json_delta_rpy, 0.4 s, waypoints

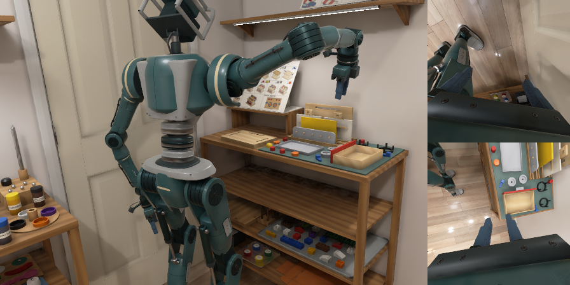R 333 -516 1188, 28 19 -94, 95 -18 25, 30. L 131 327 514, 14 -14 -98, 72 70 0, 110. Base. Camera -961 -839 1387, 79 55 -28, 56 -83 -6

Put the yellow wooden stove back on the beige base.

{"right": {"position": {"x": 0.6, "y": 0.0, "z": -0.3}, "rotation": {"roll": 0.0, "pitch": -0.1, "yaw": 0.0}}, "left": {"position": {"x": 0.2, "y": 0.2, "z": 0.0}, "rotation": {"roll": 0.0, "pitch": 0.1, "yaw": 0.0}}, "base": {"forward": 59.7, "left": 9.9, "turn_left": 12.8}}
